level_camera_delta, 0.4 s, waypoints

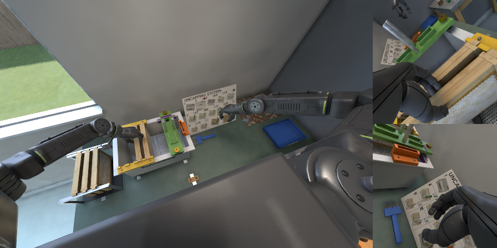R 217 568 398, 0 100 0, -81 0 58, 24, tips 13 21 104, 20 57 105, 5 57 105, -9 34 56, -18 33 50. L -274 625 289, 0 100 0, -95 0 -32, 27, tips 13 -19 105, 20 -59 105, 5 -58 105, -8 -35 47, -18 -35 43. Base. Head -19 57. Camera 864, 0 84 54, 100 0 0

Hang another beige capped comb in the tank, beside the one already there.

R499500500500500500501t500500500i500500500m500499500r500500499l500500500 L498487499500500499505t500502500i500498500m500494500r500500500l501501501 B500500500 E500500
